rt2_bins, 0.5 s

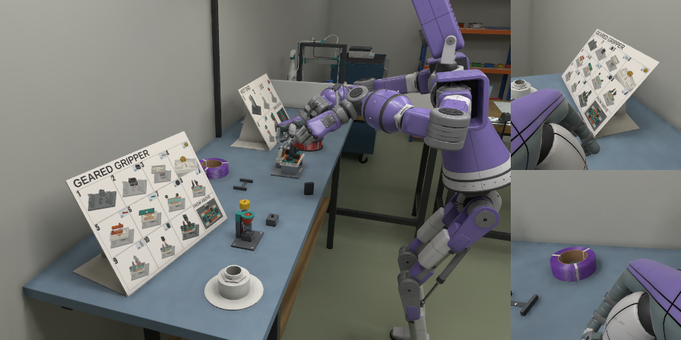R 617 93 93, 5 59 -80, 100 -4 3, 0, tips 17 39 124, 17 55 125, 7 45 62, -10 43 55. L 497 372 226, 66 -24 -71, -35 -94 0, 16, tips 14 -25 124, 15 -69 125, 6 -44 74, -10 -40 66. Base. Camera 241 1611 657, 28 -88 -39, -95 -31 0

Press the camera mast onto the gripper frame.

0 128 128 141 128 128 128 255 128 128 128 128 128 128 128 128 128 128 128 128 128 128 128 128 128 128 213 128 128 128 128 128 128 128 128 128 128 128 128 128 128 128
